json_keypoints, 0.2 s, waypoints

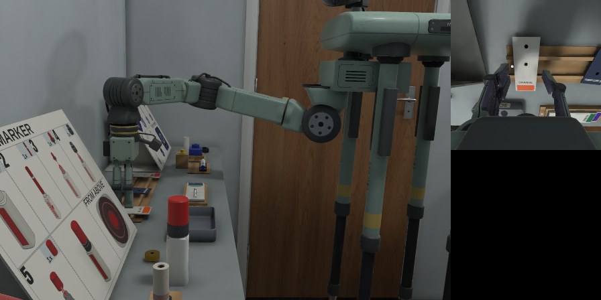R 735 264 51, 0 0 -100, 8 -100 0, 62. Base. Camera 490 1203 359, 1 -98 -20, -100 -2 3
{"arm": {"points": [735.4, 263.9, 171.1, 731.7, 304.8, 51.1, 738.0, 222.7, 51.2]}, "base": [0.0, 0.0, 0.000]}

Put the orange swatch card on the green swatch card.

{"arm": {"points": [736.7, 264.2, 166.1, 733.2, 303.1, 46.1, 739.3, 224.9, 46.2]}, "base": [-0.1, -0.1, 0.000]}
